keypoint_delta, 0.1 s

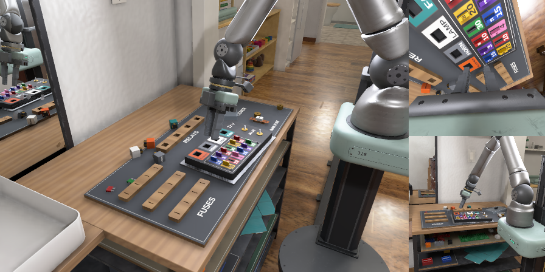R 21 420 755, -19 93 -31, 54 -16 -82, 26. Base. Camera 521, 0 49 87, 100 0 0

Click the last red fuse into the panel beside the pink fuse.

R450498469512504514503503508 B500500500
